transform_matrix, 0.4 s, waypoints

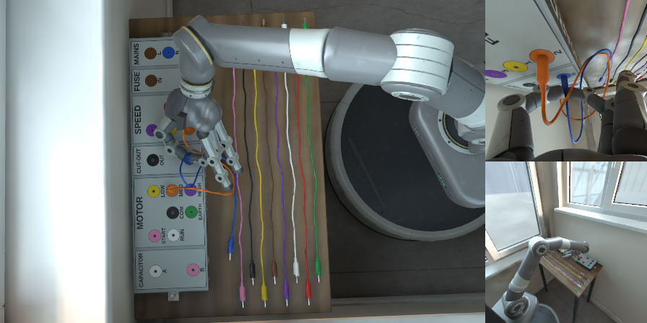R 665 -188 66, 42 56 -71, -69 71 15, 5, tips 0 -17 158, 30 102 174, 0 12 159, -30 102 174. Base. Camera 614 12 1373, -4 -11 -99, -90 43 -1
matrix: -0.590 -0.688 0.422 0.665 -0.429 0.710 0.559 -0.188 -0.684 0.149 -0.714 0.066; gripper: 0.005; thumb: 0.000 -0.017 0.158; index: 0.030 0.102 0.174; middle: 0.000 0.012 0.159; ring: -0.030 0.102 0.174
base: 0.000 0.000 0.000

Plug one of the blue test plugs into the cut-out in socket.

matrix: -0.591 -0.688 0.421 0.665 -0.423 0.709 0.565 -0.186 -0.687 0.155 -0.710 0.065; gripper: 0.012; thumb: 0.000 -0.020 0.157; middle: 0.000 0.015 0.159; ring: -0.030 0.102 0.175
base: 0.000 0.000 -0.001
